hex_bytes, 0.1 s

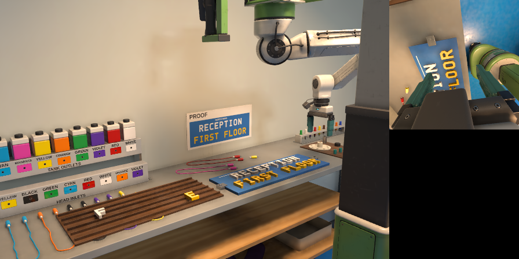R 573 383 1535, 1 100 0, 56 0 -83, 94. Base. Camera 1406, -1 23 97, 100 2 0

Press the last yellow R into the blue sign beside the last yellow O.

8038077F780080080000A800800800
